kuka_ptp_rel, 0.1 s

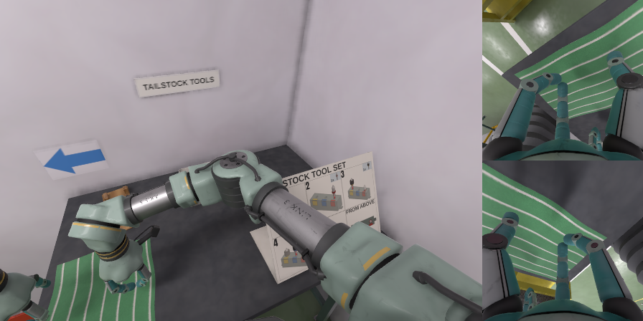R joints 82 -5 -101 80 -124 93 60, 447 117 87, 0 0 -100, -100 1 0, 51, tips 0 -80 147, 9 5 147, -9 5 147. L joints 96 56 -121 107 -116 76 30, 450 328 87, 0 0 -100, 100 -2 0, 51, tips 0 80 147, 9 -5 147, -9 -5 146. Torso joints 476. Base. Camera 107 -31 666, 74 -31 -60, -39 -92 0

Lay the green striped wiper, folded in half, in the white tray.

R: PTP_REL {A1 -1.38, A2 -0.30, A3 -0.61, A4 -1.19, A5 -0.59, A6 -1.08, A7 -0.04}
R: GRIP(50.2)
L: PTP_REL {A1 -1.93, A2 -0.39, A3 0.12, A4 -0.95, A5 -0.68, A6 -1.50, A7 0.66}
L: GRIP(50.7)
